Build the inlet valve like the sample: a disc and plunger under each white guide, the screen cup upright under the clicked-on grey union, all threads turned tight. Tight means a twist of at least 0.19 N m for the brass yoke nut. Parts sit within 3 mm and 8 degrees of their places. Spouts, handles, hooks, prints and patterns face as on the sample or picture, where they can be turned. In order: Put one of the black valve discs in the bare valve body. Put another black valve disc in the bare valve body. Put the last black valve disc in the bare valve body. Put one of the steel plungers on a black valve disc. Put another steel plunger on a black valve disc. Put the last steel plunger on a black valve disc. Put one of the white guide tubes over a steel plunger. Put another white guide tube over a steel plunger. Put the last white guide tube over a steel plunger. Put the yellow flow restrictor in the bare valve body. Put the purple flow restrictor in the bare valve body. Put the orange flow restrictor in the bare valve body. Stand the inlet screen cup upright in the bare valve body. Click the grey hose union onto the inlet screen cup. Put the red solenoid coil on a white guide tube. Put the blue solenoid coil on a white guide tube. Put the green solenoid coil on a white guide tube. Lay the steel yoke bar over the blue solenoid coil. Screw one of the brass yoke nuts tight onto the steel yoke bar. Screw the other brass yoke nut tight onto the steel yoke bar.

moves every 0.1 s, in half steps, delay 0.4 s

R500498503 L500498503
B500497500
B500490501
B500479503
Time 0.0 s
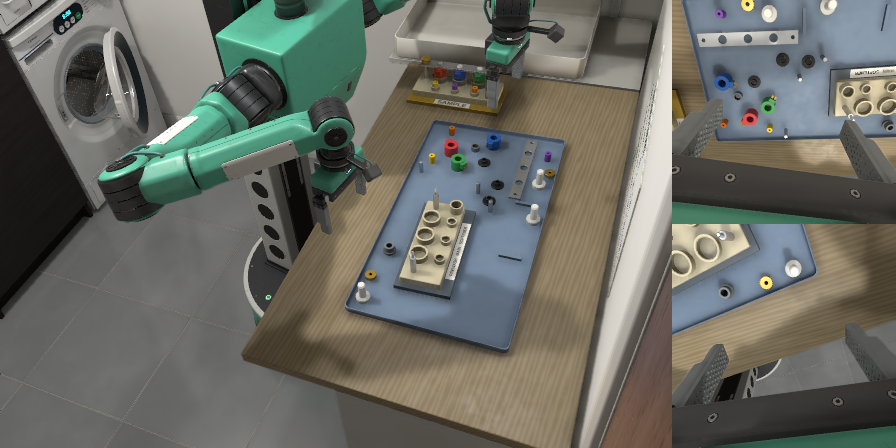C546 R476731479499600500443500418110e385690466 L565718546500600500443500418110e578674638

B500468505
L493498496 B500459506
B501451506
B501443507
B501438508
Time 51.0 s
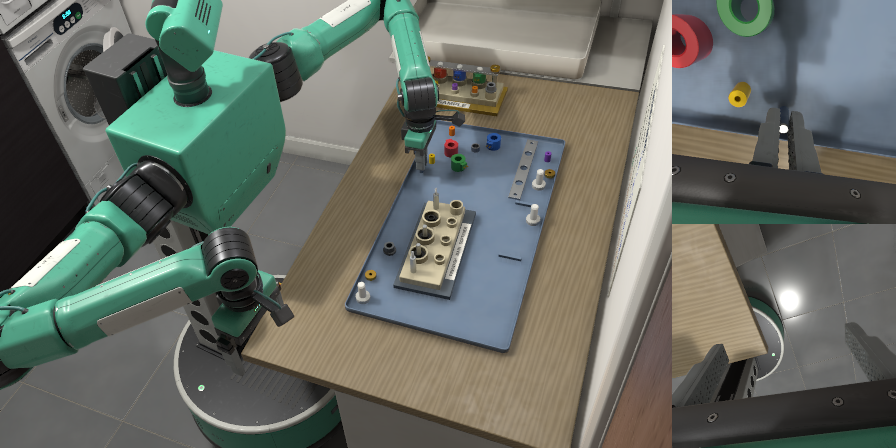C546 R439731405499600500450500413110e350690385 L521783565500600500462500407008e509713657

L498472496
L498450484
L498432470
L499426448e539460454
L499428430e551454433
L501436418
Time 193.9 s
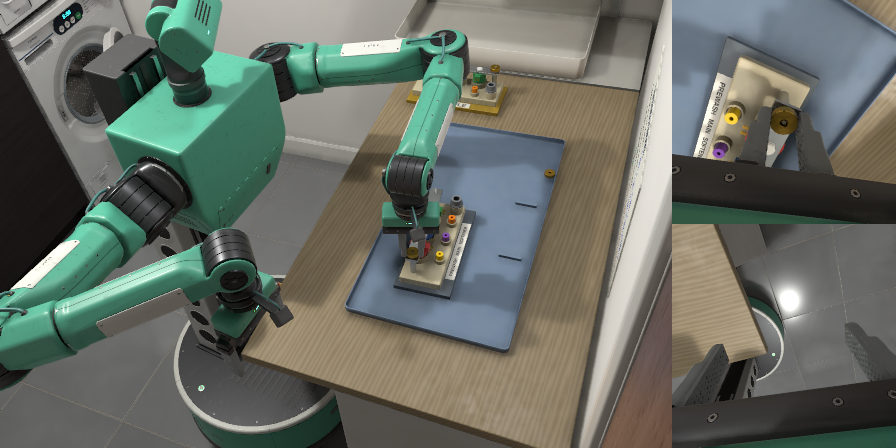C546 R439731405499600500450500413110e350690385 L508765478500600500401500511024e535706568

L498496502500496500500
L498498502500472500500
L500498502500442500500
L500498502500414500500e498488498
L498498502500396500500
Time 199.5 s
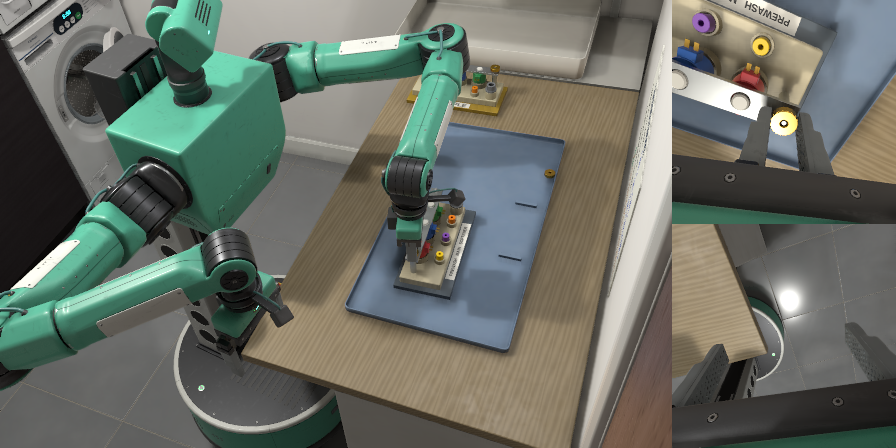C546 R439731405499600500450500413110e350690385 L508766478501600500474500404023e534702567

L500498504500598500500
L500498504500576500500
L500498504500542500500
L500498504500516500500
hold
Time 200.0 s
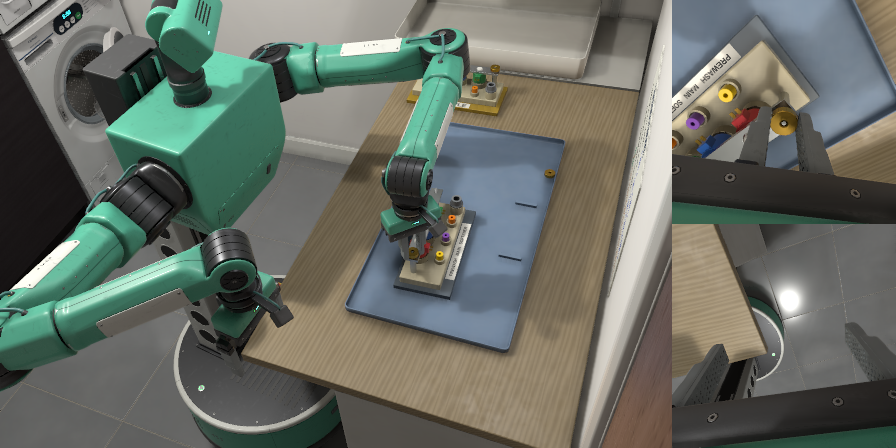C546 R439731405499600500450500414110e350690385 L508766478500600500403500475023e535705567

hold
L500498504500498500510
L500498504500498500508
hold
hold
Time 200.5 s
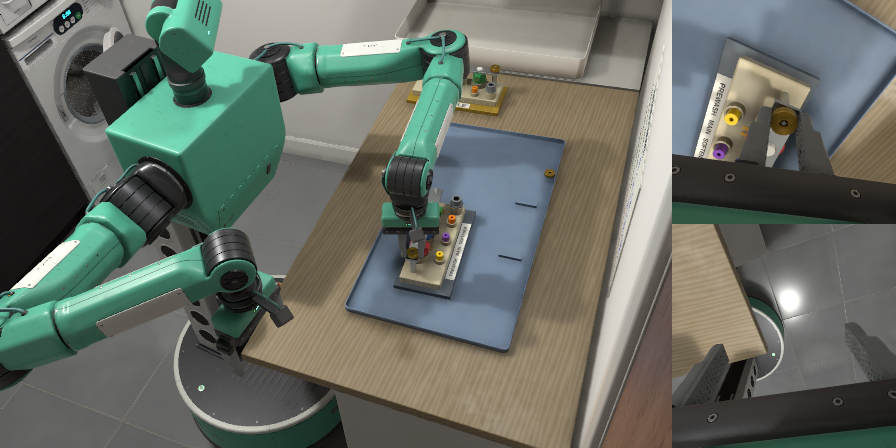C546 R439731405499600500450500413110e350690385 L508766478500600500401500511023e535706568

L498500502500494500500
L498498502500470500500
L498498502500442500500
L500498502500414500500e498490496
L500498502500394500500
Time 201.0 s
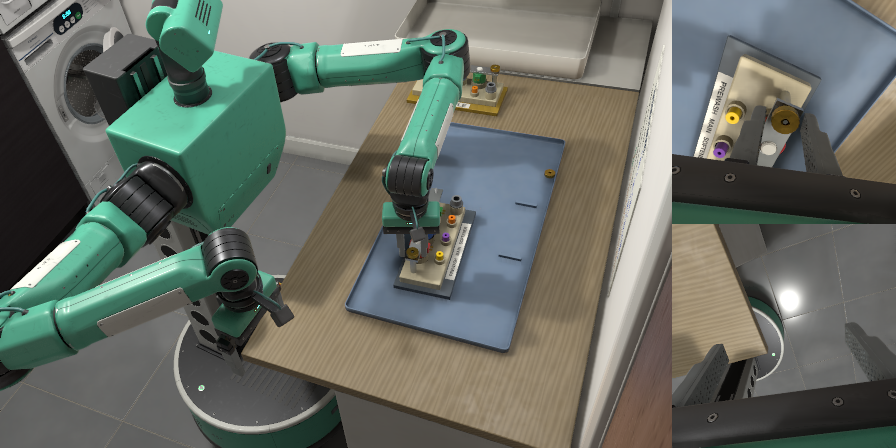C546 R439731405499600500450500413110e350690385 L508766478500600500401500511033e535706568

L498498502500386500500
L498500504500384500500
L500498504498384500500e498488500
L500498504498384500500
L500498502500382500500
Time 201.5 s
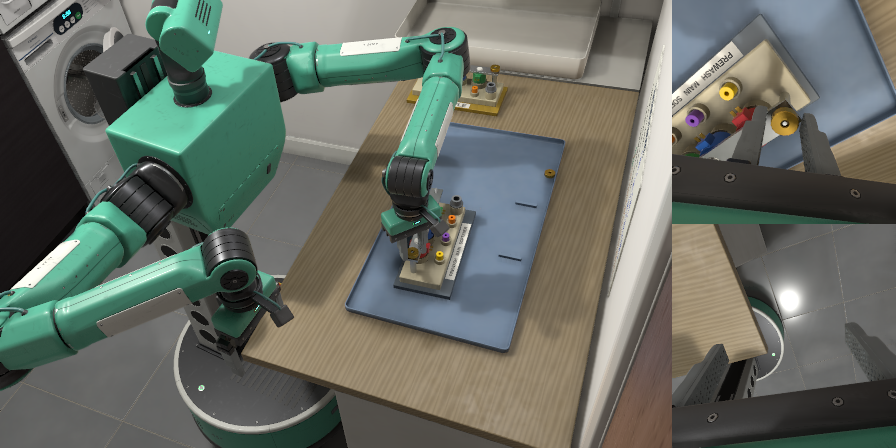C546 R439731405499600500450500413110e350690385 L508766478500600500412500452031e535704567

L498500502500382500500
L500498502500384500500e496484494
L500498504500384500500
L500496504500382498500
L498498504500382500500
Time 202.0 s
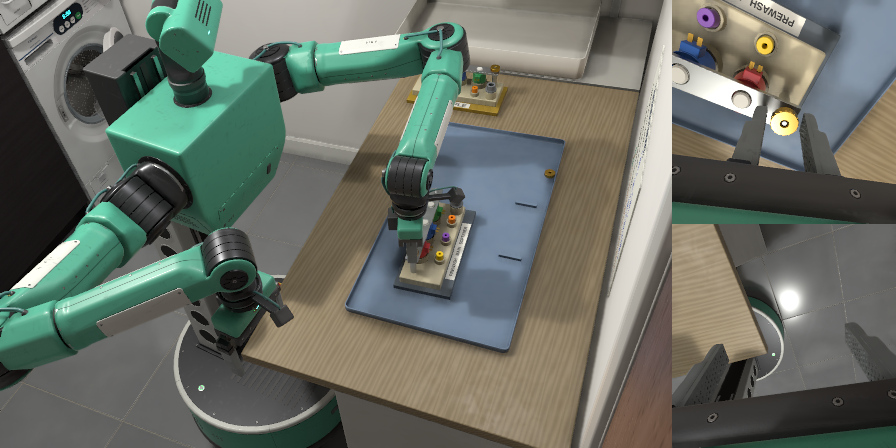C546 R439731405499600500450500413110e350690385 L508766478500600500501500400031e534701567

L498498502498384500500
L500498502500384498500e496484496
L500498502500382498500
L498498502500382500500
L498498504500384500500e496486498
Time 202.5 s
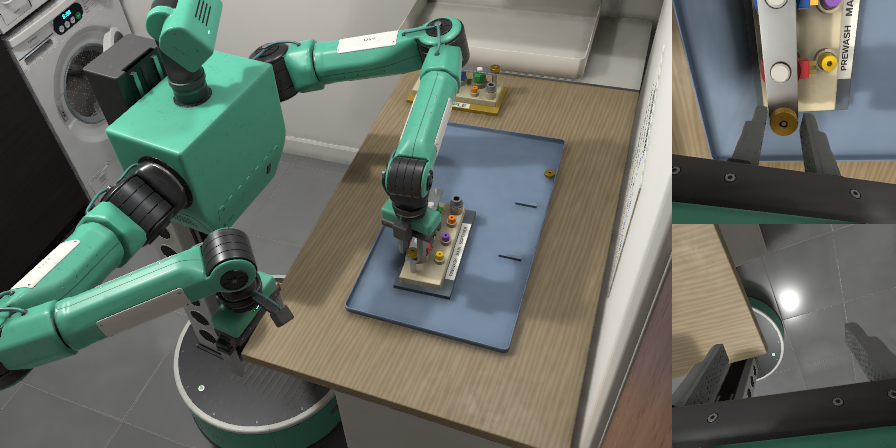C546 R439731405499600500450500413110e350690385 L508766478500600501589500454031e534697567

L500498504500382500500
L498498502500382500500e494478498
L498498502500382500500
L500498502500384498500
L500500504500382498500
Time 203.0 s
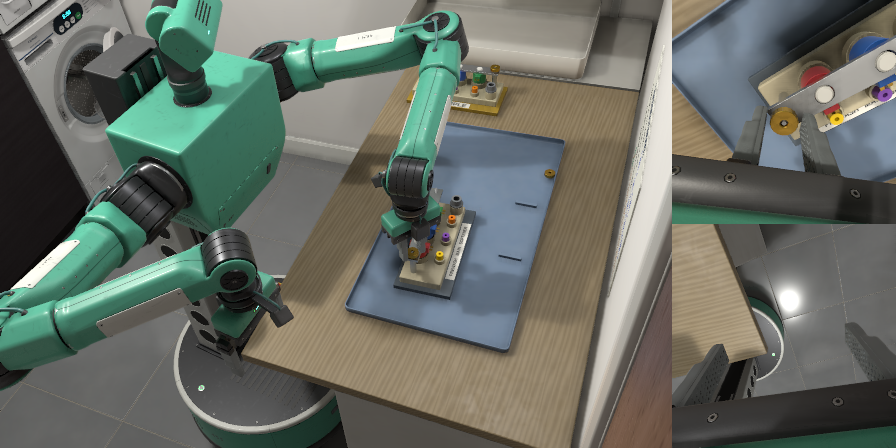C546 R439731405499600500450500413110e350690385 L508766478500600501583500556031e533693566

L498498502500382500500
L498498502500386500500
L500498502500402500500e490476494
L500498502500426500468
L500498502500458500500
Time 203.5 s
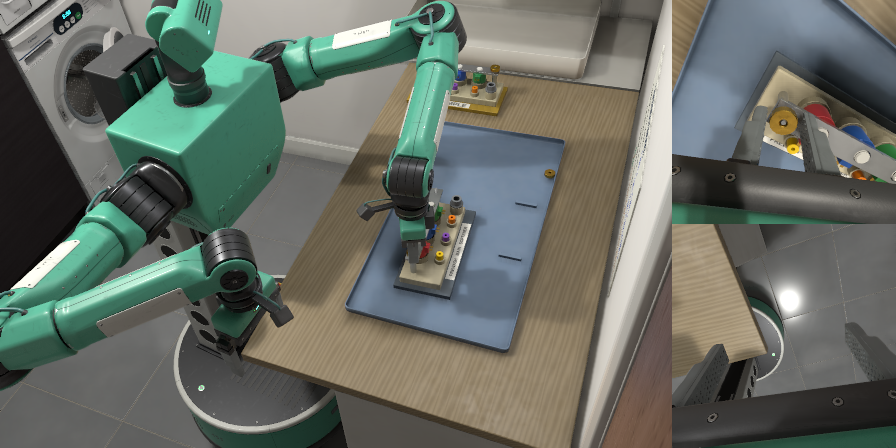C546 R439731405499600500450500413110e350690385 L508766478500600500489500599031e531687566

L500498504500484500500
hold
hold
hold
L500498502500530500500
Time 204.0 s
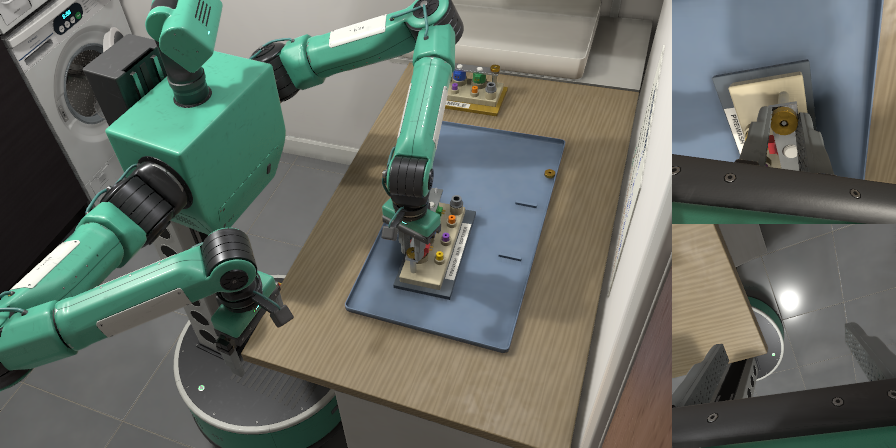C546 R439731405499600500450500413110e350690385 L508766478500600500423500564023e529682565

L500498502500560500500
L500498502500588500500
L500498504500604500500
L500498504500612500500
L500498504500614500500e506522498
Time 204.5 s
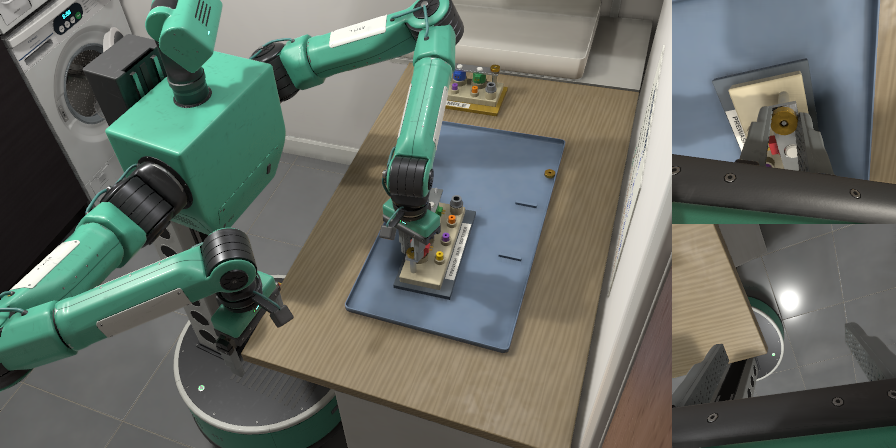C546 R439731405499600500450500414110e350690385 L508766478500600500432500573023e529683565

L500498504500614500500
L500498504500614500500
L500498504500614502500
L500498504500616502500e504518498
L500498504500616500500
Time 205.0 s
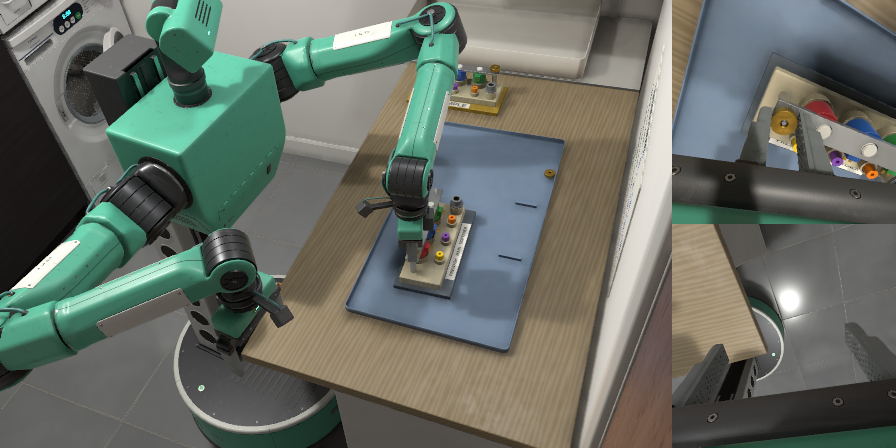C546 R439731405499600500450500414110e350690385 L508766478500600501522499598023e531689566

L500498504500614500500
L500498504500614500500
L500498504500614500500e504514502
L500498504500614502500
L500498504500614502500
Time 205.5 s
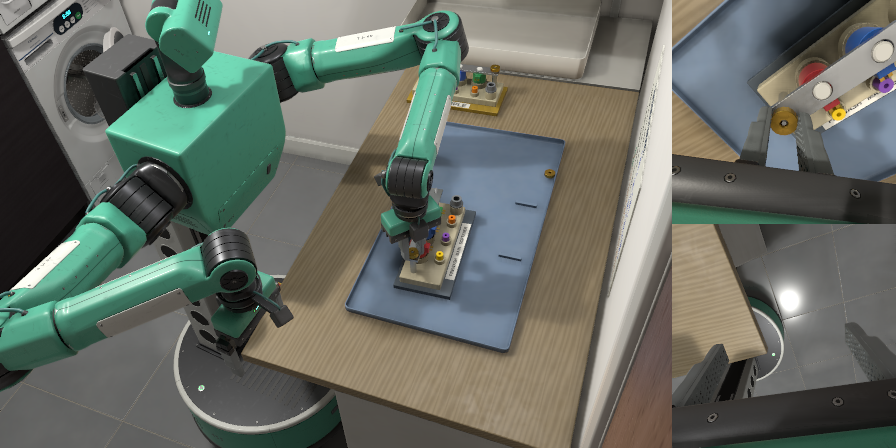C546 R439731405499600500450500413110e350690385 L508766478500600501596499529023e533694566

L500498504500614502500e502514498
L500498504500616502500
L500498504500616500500
L500498504500614500500
L500498504500614500500e502512500
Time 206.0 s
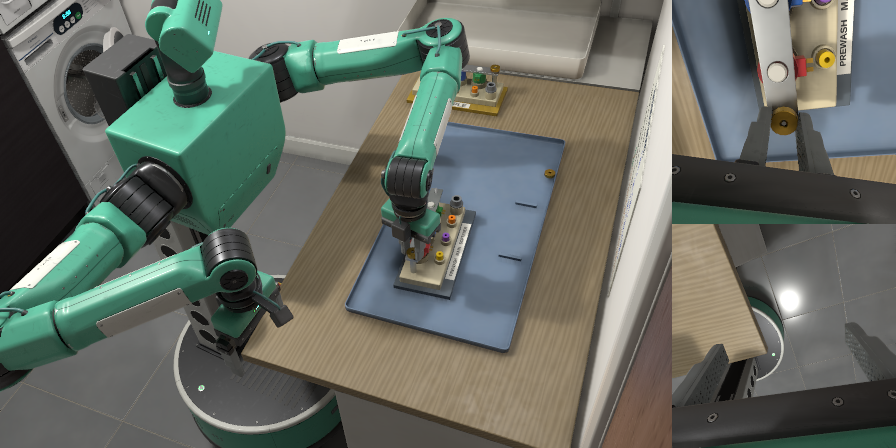C546 R439731405499600500450500413110e350690385 L508766478501600501573500431023e534698567

L500498504500614500500
L500498502500616500500
L500498504500614500500e500508496
L498498504500598500500
L498498504500576500500
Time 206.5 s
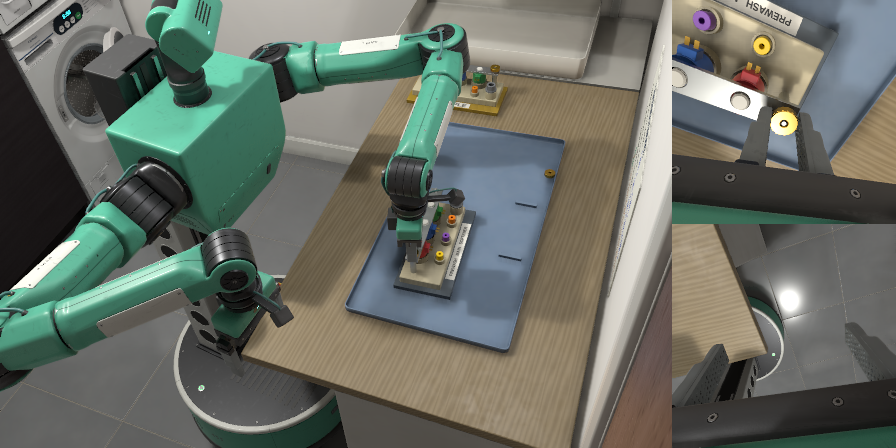C546 R439731405499600500450500413110e350690385 L508766478500600500476500403023e534702567

L500500504500544500500
hold
hold
hold
L500500504500502500510
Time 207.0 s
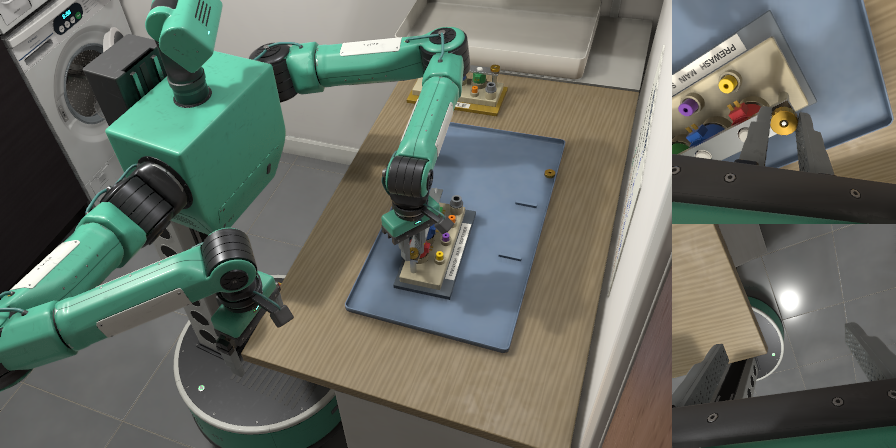C546 R439731405499600500450500413110e350690385 L508766478500600500412500453024e535704568

L500500504500502500508
hold
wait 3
L498490502
L498476502
L508466510500498498500
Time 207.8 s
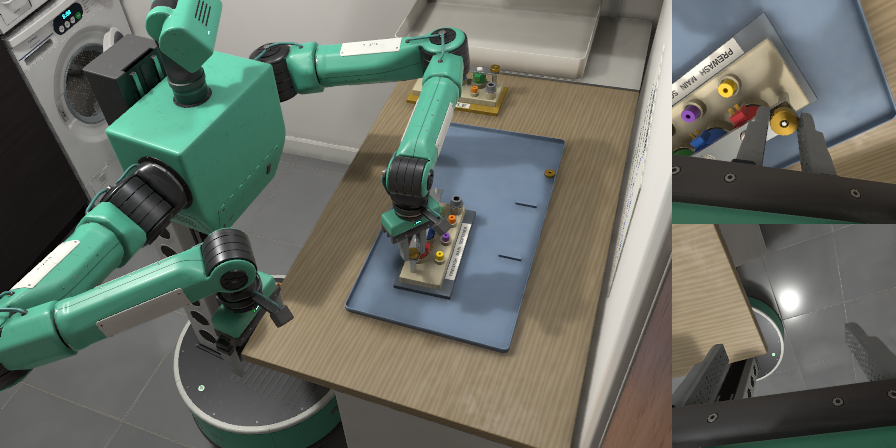C546 R439731405499600500450500413110e350690385 L508766478500600500410500456031e535704568

L526462524500496500500
L545472543500478500508
L567492561500448500500
L575508567500422500500e507502576
L575516565500408500500e503502568
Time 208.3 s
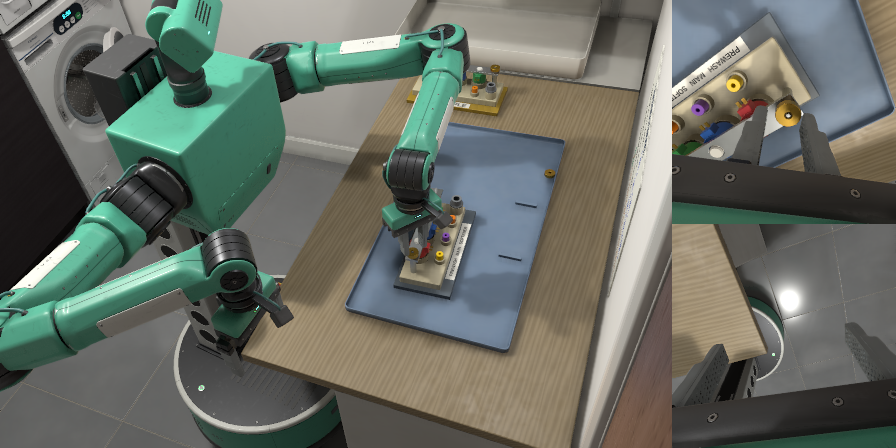C546 R439731405499600500450500413110e350690385 L510761479500600500410500456031e535702569

L567516559500402500500e501504560
L565516559500398500500e499506558
L565516559500400500500e497504554
L567518559500400500500
L567516557500400500500
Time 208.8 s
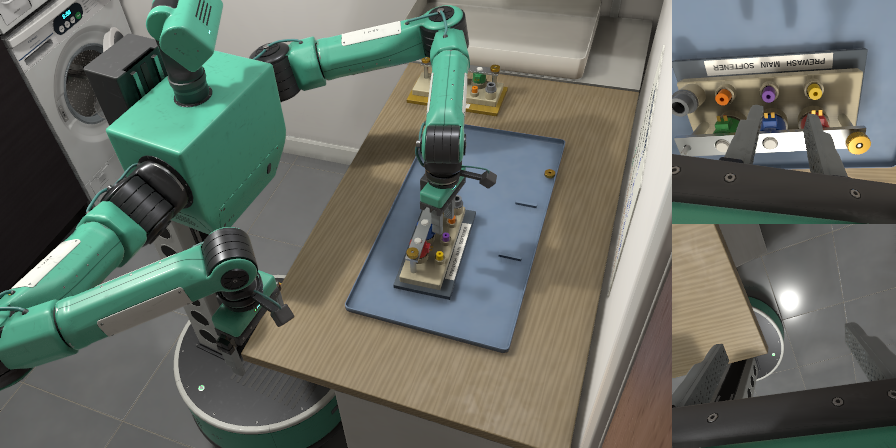C546 R439731405499600500450500413110e350690385 L528761494500600500452500412039e536701586

L565516559500398500500
L565516559500398500500
L565516557500400500500e494506536
L567518557500400500500e494504532
L565516557500400498500
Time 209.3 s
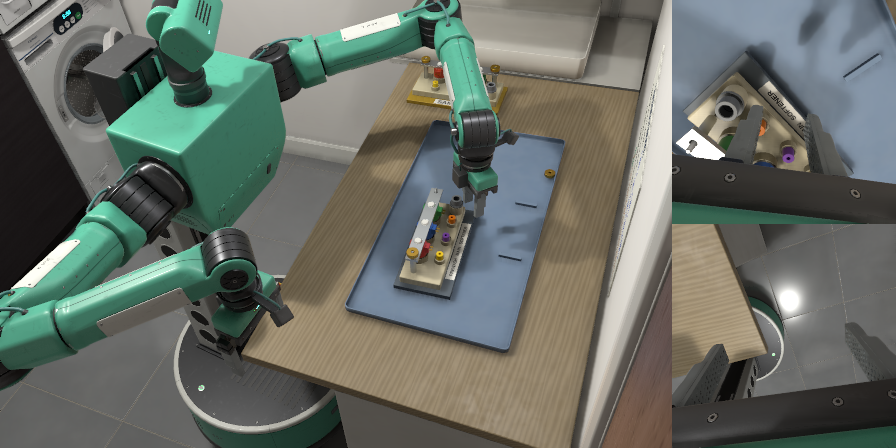C546 R439731405499600500450500413110e350690385 L546766509500600500542500409039e535703601

L565516557500400498500
L565518559500400500500
L565518559500400500500
L565516557500398500500e496504514
L567516557500400500500
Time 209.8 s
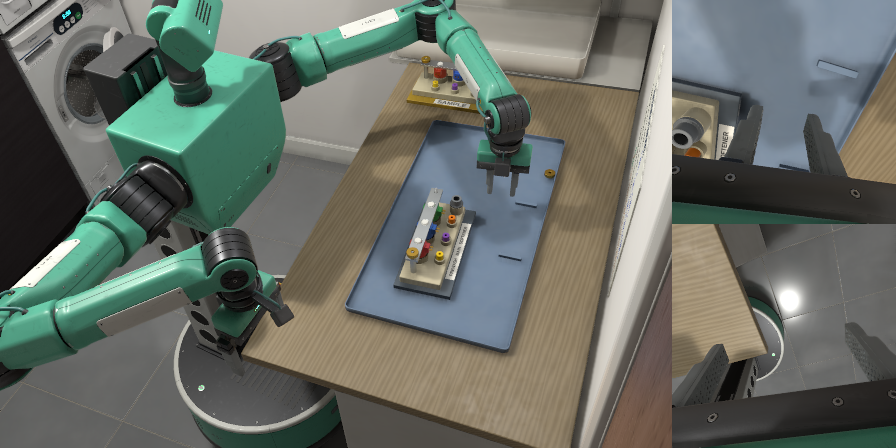C546 R439731405499600500450500413110e350690385 L564771524500600500598500480039e534705612

L569516559500400500500
L567518559500412500500
L565518557500434498500
L553516547502460498500
L536514532502482500500
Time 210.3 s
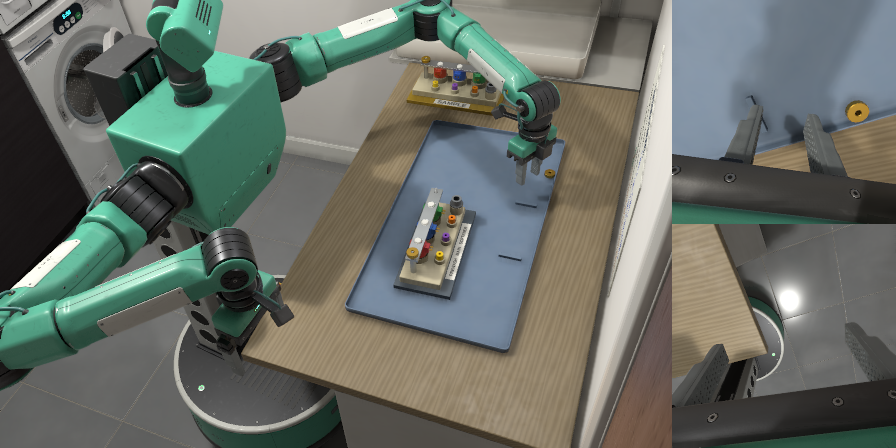C546 R439731405499600500450500413110e350690385 L582776540499600500574500567039e532708618

L518510516500494500500
L506506508
L500502504
hold
hold
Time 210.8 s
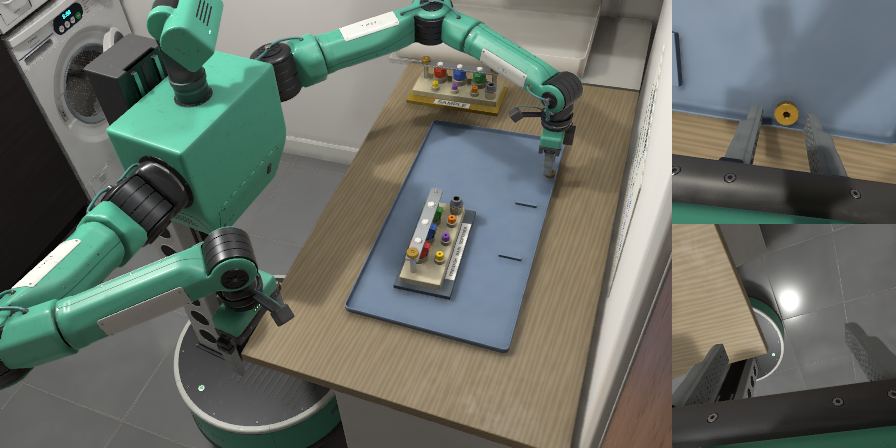C546 R439731405499600500450500413110e350690385 L596781552499600501538500592039e532711618

hold
hold
L498498500
L498498498
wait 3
L498506502
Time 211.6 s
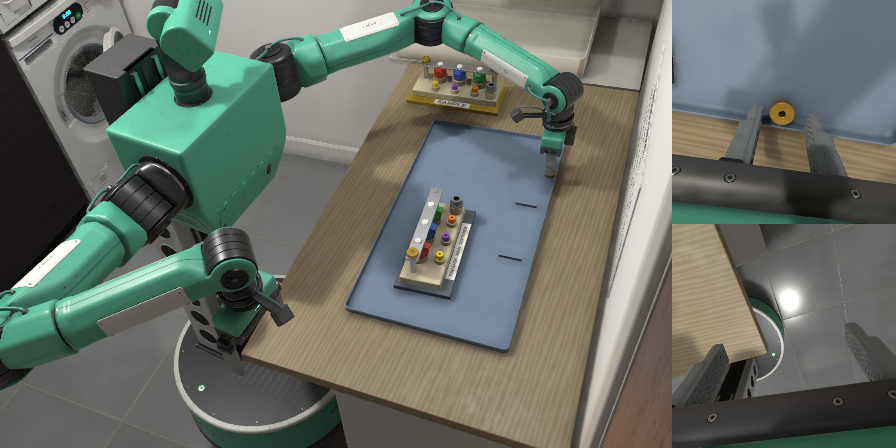C546 R439731405499600500450500413110e350690385 L597782552500600500538500593039e532711618

L498516500
L498522500
L498520500
L498514502
L498508502
hold
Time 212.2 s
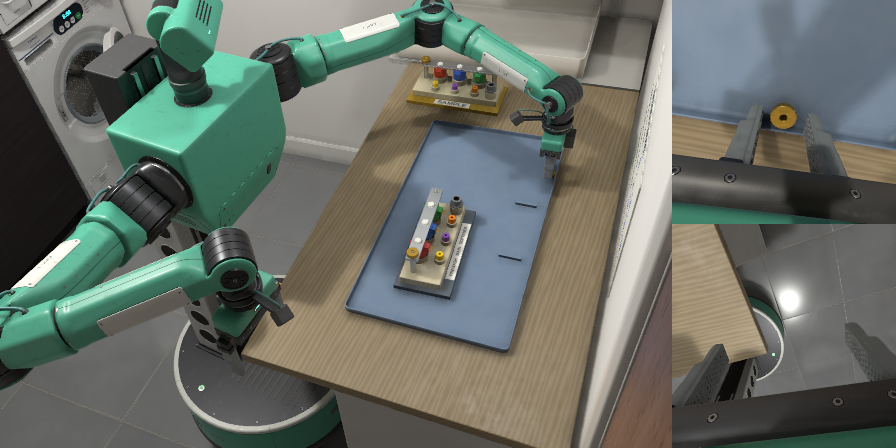C546 R439731405499600500450500413110e350690385 L597784552499600500538500592039e532712618

hold
L498498500500500498461
hold
L498496502500500500500
hold
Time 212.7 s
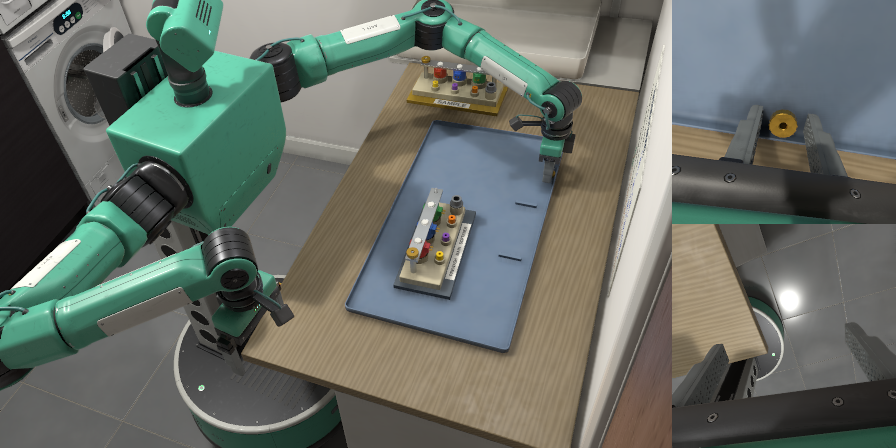C546 R439731405499600500450500413110e350690385 L597788552500600500538500592039e532714617

hold
hold
hold
hold
hold
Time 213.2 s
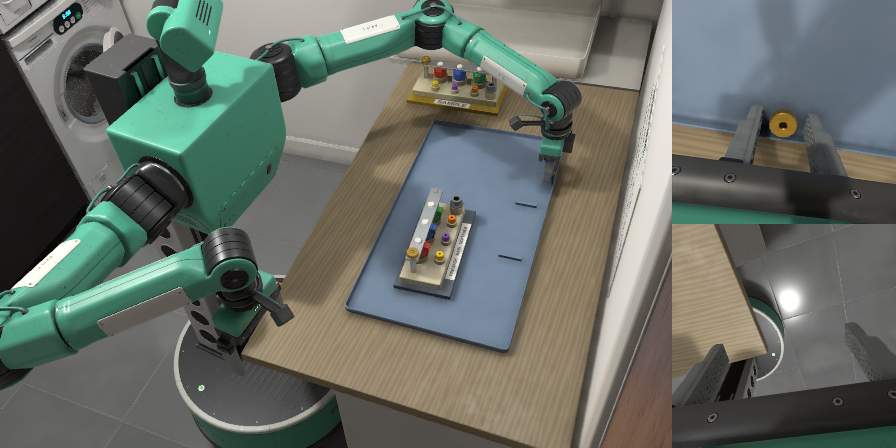C546 R439731405499600500450500413110e350690385 L597787552500600500538500592037e532714618

hold
L488494496
L472488490500496500500e498488504
L450476481500484500500
L428466475500468500500
L412460469500452500500
L404458465500440502500
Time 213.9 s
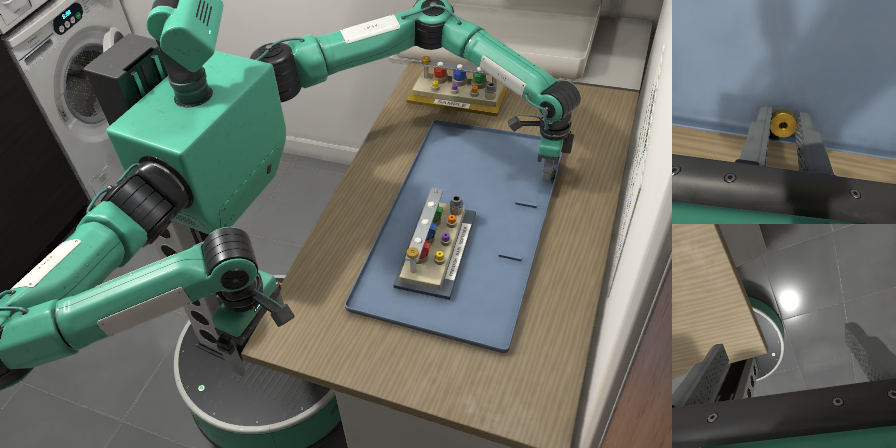C546 R439731405499600500450500413110e350690385 L595787551500600500538500593023e532714618

L402458463500432502500
L402456461500432502500
L402456463500432502500e498472496
L402456463500432502500
L400456463500430502500
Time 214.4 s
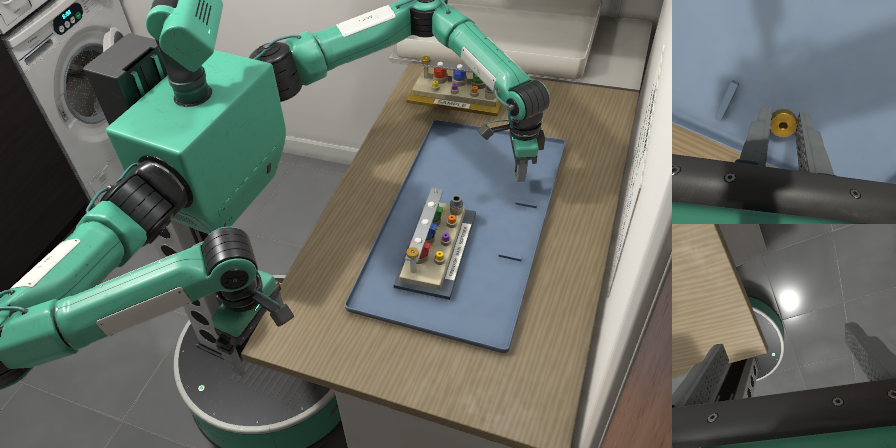C546 R439731405499600500450500414110e350690385 L575778543500600500499500600023e530708624

L400456463500432500500
L400458463500432502500
L404460463500436502500
L414468467500450502500e506472464
L428478471500468502500e506476468
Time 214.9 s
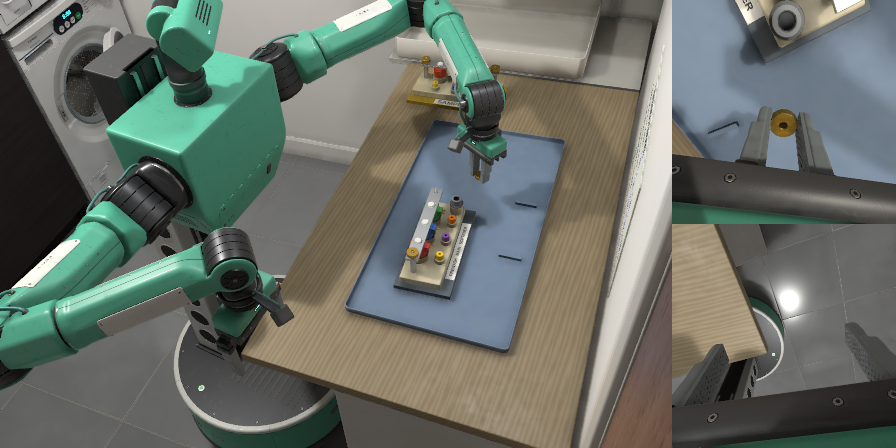C546 R439731405499600500450500413110e350690385 L549766533501600500440500580023e529702624

L450494481500482500500e506490476
L472504492e504498484
L488508498
L496506500
hold
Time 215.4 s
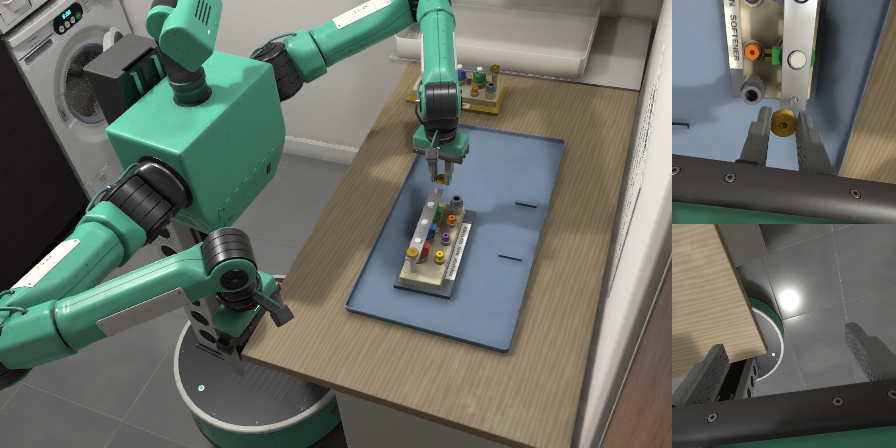C546 R439731405499600500450500413110e350690385 L527759524500600500411500546023e530695617

hold
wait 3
L500500502
hold
hold
hold
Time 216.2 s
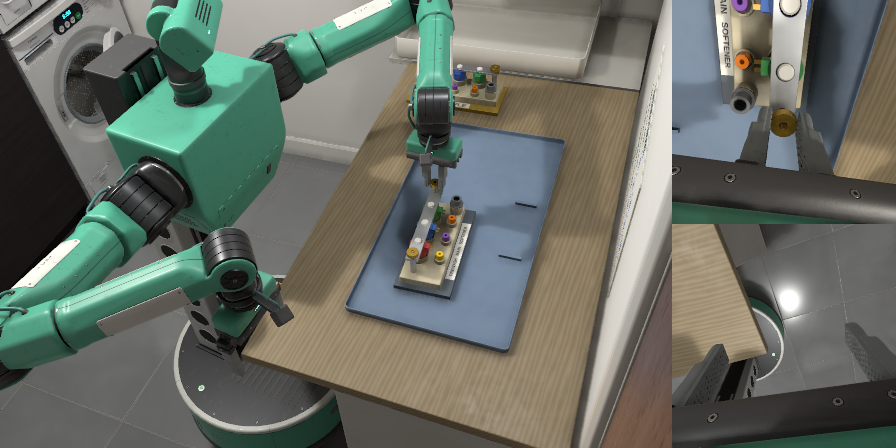C546 R439731405499600500450500413110e350690385 L525760523500600500411500545023e531695615

L500504504
L500510504
L500516504
L500516502
L500512502
L498508502
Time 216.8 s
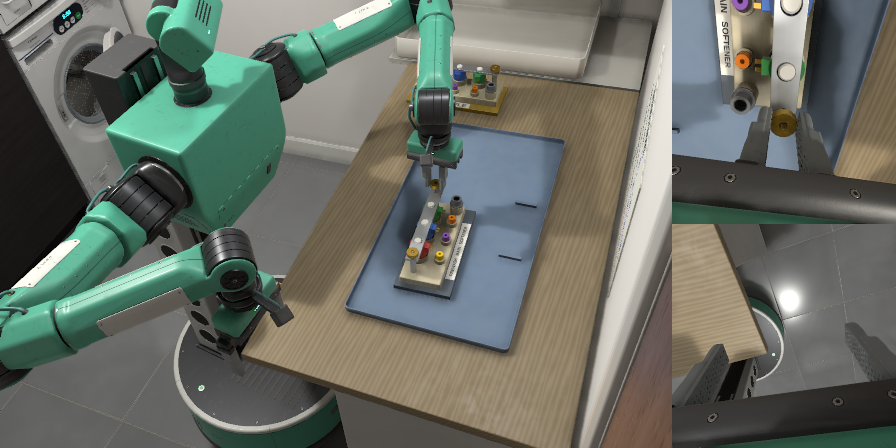C546 R439731405499600500450500413110e350690385 L525761523500600500411500545023e531695616

hold
hold
L498502502500528500500
L498502504500560500500
L498502504500588500500e502508498
L498502504500608500500
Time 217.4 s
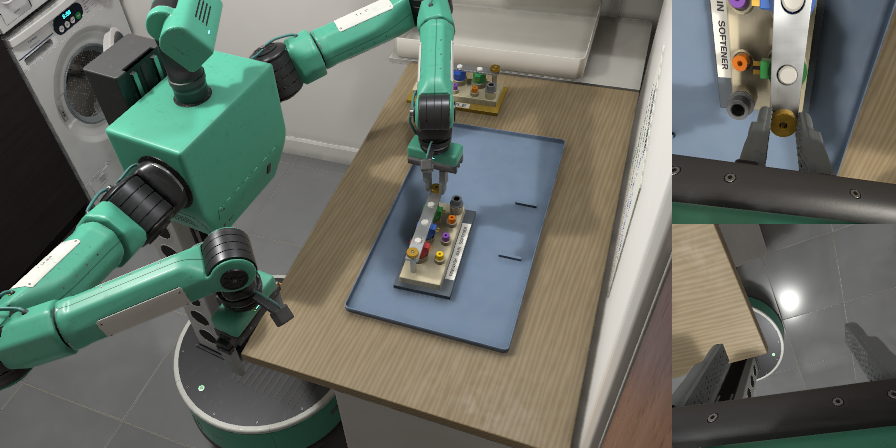C546 R439731405499600500450500413110e350690385 L525765523500600500411500545023e531697616

L498502506500616500500e500504500
L498502506500618500500
L498502506500618500500
L500502506500620500500
L500502506500618500500e500506500
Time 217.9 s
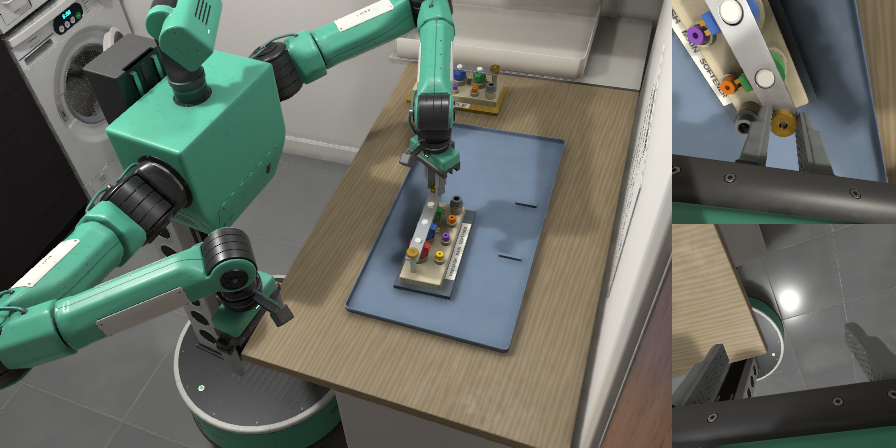C546 R439731405499600500450500413110e350690385 L525765523500600500451500587023e531698616

L500502506500618500500
L502502504500618500500
L502502504500618500500e502508500
L502502504500618500500
L502502504500618500500
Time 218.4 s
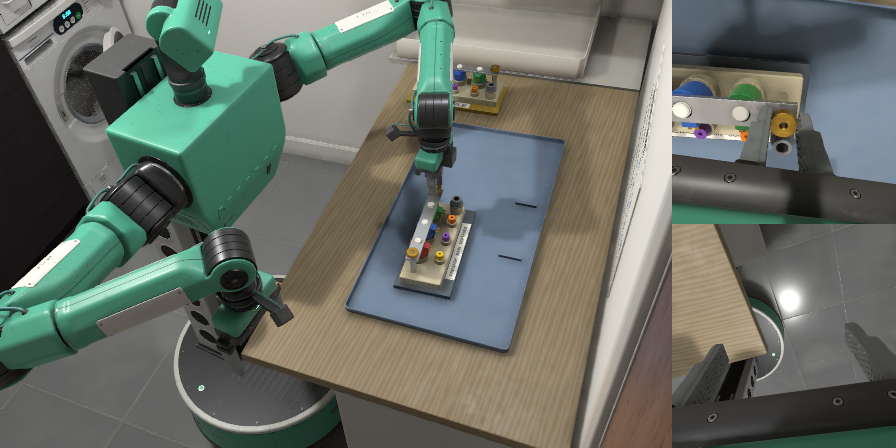C546 R439731405499600500450500413110e350690385 L525765524500600500554500584023e531700617

L502502502500618500500e502510496
L502502502500618500500
L502502502500618500500e502508496
L502500500500618500500
L500500500500618500500e502504496
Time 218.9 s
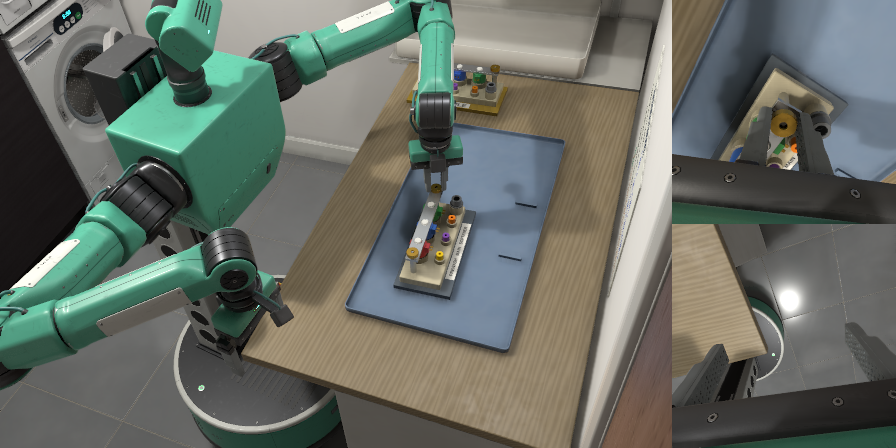C546 R439731405499600500450500413110e350690385 L526765524500600500600500493023e531702618

L500500500500618500500
L500500500500618500500
L500500500500616500500e502504494
L498500500500618500500
L498500500500618500500
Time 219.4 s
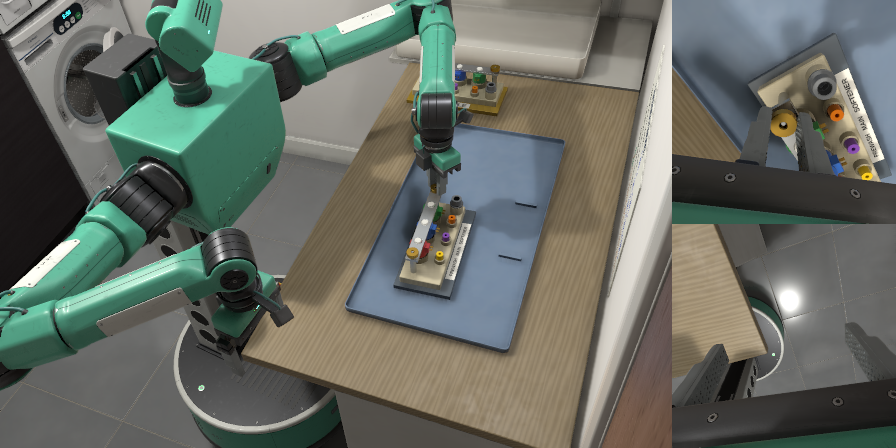C546 R439731405499600500450500413110e350690385 L526765524500600500540500408023e532704617

L498500500500618500500e502504494
L498500500500614500500
L498500502500598500500
L498500502500576500500
L498500502500544500500
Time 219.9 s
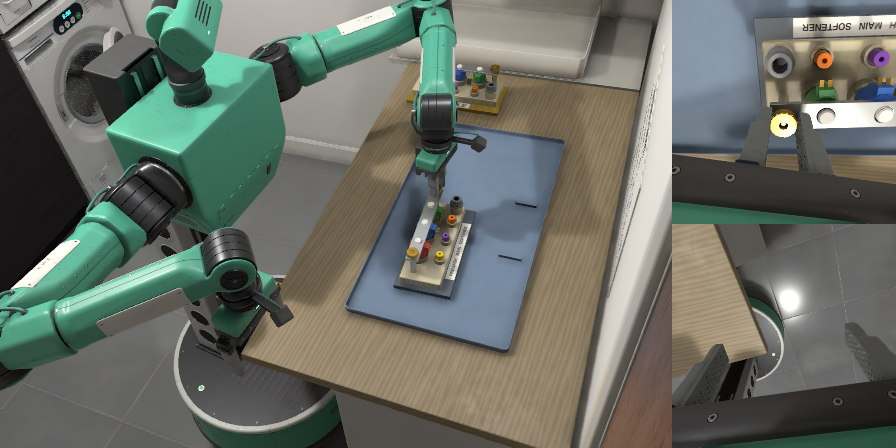C546 R439731405499600500450500413110e350690385 L526765523500600500438500422023e532706616

hold
hold
hold
L500500502500500500510
L500500502500500500508
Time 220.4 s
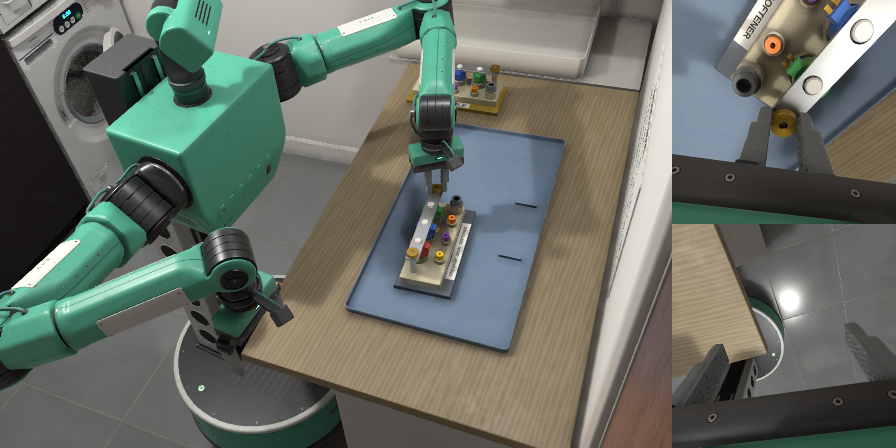C546 R439731405499600500450500413110e350690385 L526765523500600500401500488023e532707616

hold
hold
L498498502500484500500
L498498504500458500500e500494498
L500498504500428500500
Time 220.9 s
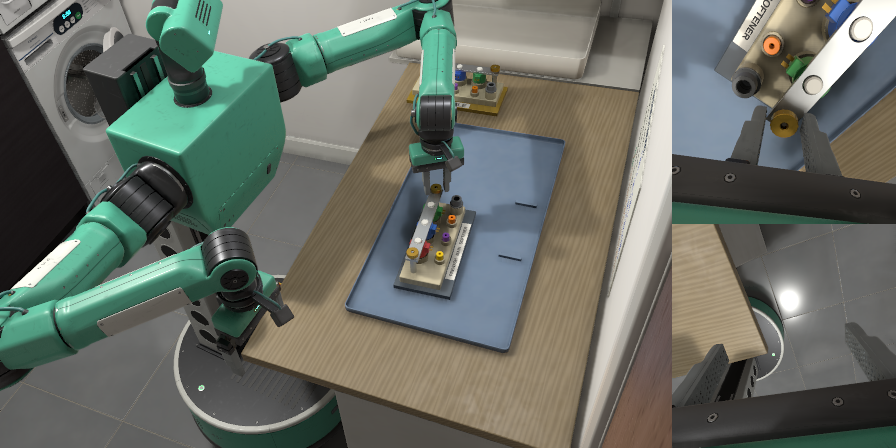C546 R439731405499600500450500413110e350690385 L526765523500600500401500489031e532707616

L500498504500404500500
L498500504500390500500e498494500
L498498504500386500500
L498498504500386500500
L498498502500386500500e500492500
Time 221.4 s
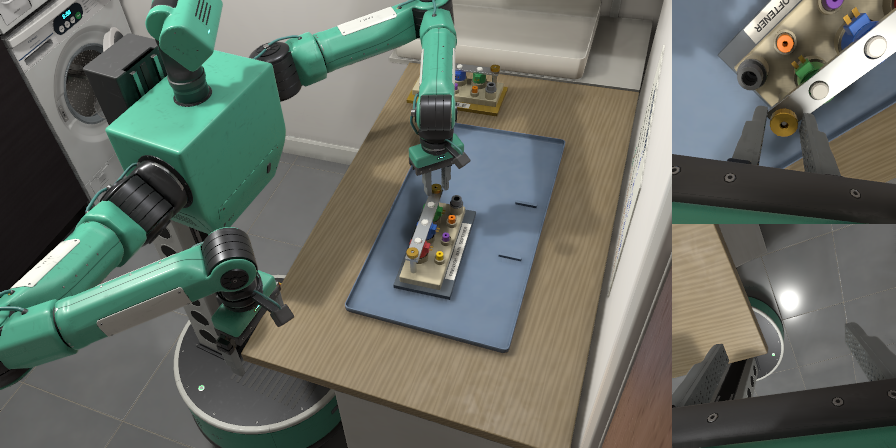C546 R439731405499600500450500413110e350690385 L526765523500600501408500460031e532706616

L498500502500384500500
L498498500500384498500
L498498502500384498500
L498498502500386500500e500492500
L500498502498386500500
